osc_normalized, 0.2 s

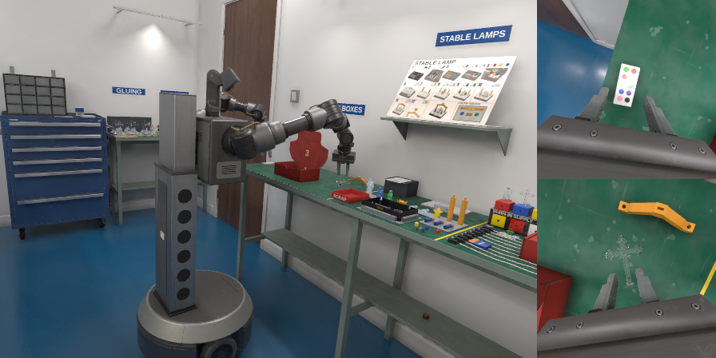R 703 -224 64, 26 16 -95, 52 -85 0, 32. L 629 361 63, 30 3 -95, 11 -99 0, 60. Base. Camera -667 -1408 418, 58 78 -23, 81 -58 7

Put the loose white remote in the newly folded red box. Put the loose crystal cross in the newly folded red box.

[0.009, 0.011, -0.050, 0.000, 0.000, -0.014, 0.43, 0.020, 0.003, -0.044, 0.000, 0.000, 0.000, -0.09, 0.000, 0.000, 0.000]
